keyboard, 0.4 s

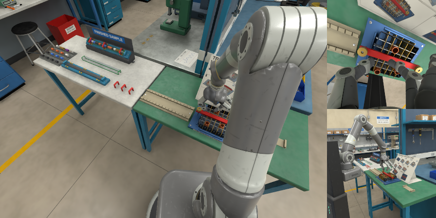R 268 698 503, 9 100 -2, 98 -9 -16, 37, tips 0 -31 176, 30 125 157, 0 29 178, -30 125 157. Base. Camera 816, 0 81 58, 100 0 0

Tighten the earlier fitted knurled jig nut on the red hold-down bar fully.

> d29 s16 q37
